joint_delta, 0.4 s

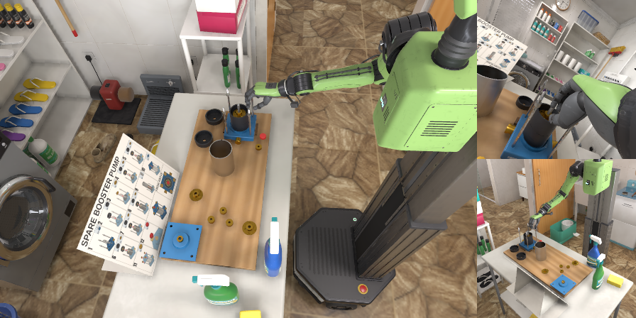R joints -18 34 108 -25 41, 479 -322 188, 49 2 -87, 86 -15 48, 13, tips 15 33 124, 23 61 125, 7 61 125, -10 40 66. Torso joints 909. Base. Camera 399 553 1169, 10 -53 -84, -99 -8 -7

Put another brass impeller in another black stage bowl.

R489517522492514501t500500500i500499500m500500500r500500500 B500500500
